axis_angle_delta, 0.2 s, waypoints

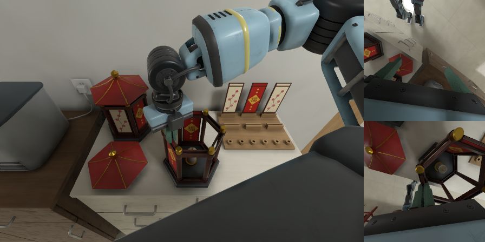R 386 -113 218, 0 0 -100, 14 -99 0, 4. L 270 226 371, 0 0 -100, 0 100 0, 110. Base. Head -23 46. Camera 110 -31 578, 64 -27 -72, -39 -92 0

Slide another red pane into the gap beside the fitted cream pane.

right position: 0.0 0.0 -0.4; gripper: 0.0
left position: 0.0 0.0 0.0
base: 0.0 0.0 0.0
head: 0.1 0.0
